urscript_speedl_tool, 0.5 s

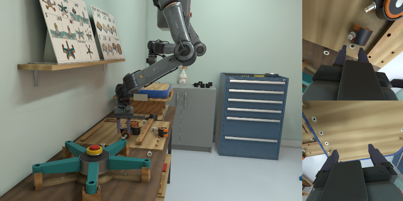R 13 162 1893, 0 100 0, 15 0 99, 94. L -131 401 1230, 0 100 0, 99 0 11, 38. Base. Camera 474, 1 19 98, 100 -3 0

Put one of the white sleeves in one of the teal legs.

speedl(in_tool([0.000, 0.000, 0.000, 0.00, 0.00, 0.00]), a=5) # right
rq_move(0) # right
speedl(in_tool([0.001, 0.000, 0.021, 0.00, 0.00, 0.01]), a=5) # left
rq_move(151) # left
set_base([0.000, 0.000, 0.000])
